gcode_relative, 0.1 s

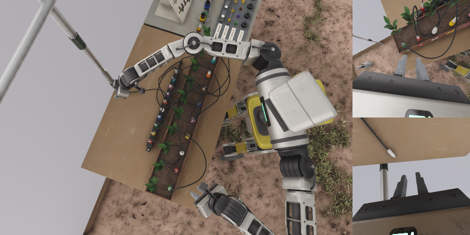R 720 -257 142, 56 2 -83, 17 97 14, 24. L 421 254 301, 41 -21 -89, -86 -42 -30, 24. Base. Camera 478 117 1135, -3 -20 -98, -99 17 0

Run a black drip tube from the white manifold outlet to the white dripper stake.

T1 G91 G1 X-1.5 Y-9.5 Z-16.2 A-2.3 B-2.0 C2.3 S24.0
